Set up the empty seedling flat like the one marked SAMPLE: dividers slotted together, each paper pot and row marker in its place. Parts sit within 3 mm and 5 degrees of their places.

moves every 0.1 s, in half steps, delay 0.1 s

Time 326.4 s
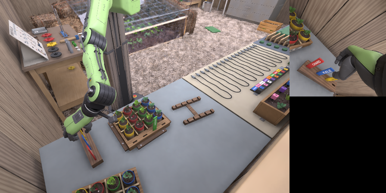C543 R434625329479595522418495443028t515525625i524568626m506569625r490540566e443566403

R500528503499496499500m500495500
R500534503497498497500t500506498i499496499m500497499r500500499
R500530503497500497500t500501500i500499500m500499500r500500501
R501522501497500497500t500499500r500500501
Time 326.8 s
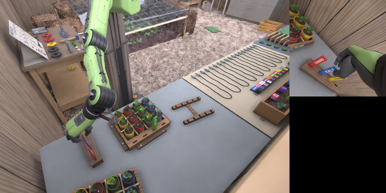C543 R434631329479596521419495441016t515532624i524563625m506563625r490540566e444567404

R500510500
R500502500
Rr500500499
hold
Rt500503500i500495500m500496500
Rt500504500i500494500m500495500
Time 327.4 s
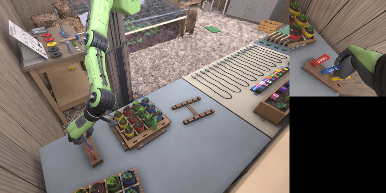C543 R434634329481596520419496441017t515531624i524563626m506563625r490540566e445568404

Rt500504500i500494500m500495500
Rt500504500i500493499m500495500
Rt500504500i500494500m500495500
Rt500504500i500495500m500495500
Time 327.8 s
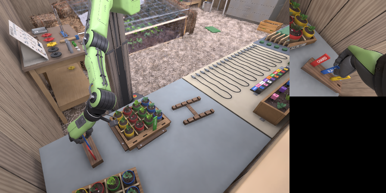C543 R434634329481596520419496441006t515535624i524555626m506557625r490540566e445568404

Rt499500500i499499500
Rt500505498i499497498m500498498
Rt501511496i498495497m500497497r500500497
Rt502514495i498494497m500496497
